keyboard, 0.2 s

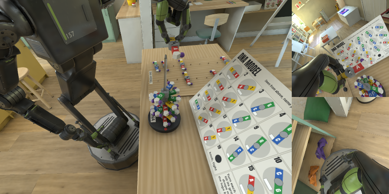R -329 762 419, 54 48 69, 12 77 -63, 96, tips 15 -12 123, 21 106 124, 4 106 125, -13 107 122, -28 104 102. L 62 162 387, 0 100 -9, -100 0 -1, 11, tips 15 -36 123, 24 -62 125, 6 -62 124, -10 -42 56, -22 -42 51. Base. Camera 1307, -6 71 70, 100 8 0

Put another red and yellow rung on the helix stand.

L> a5 f1 s6 x11
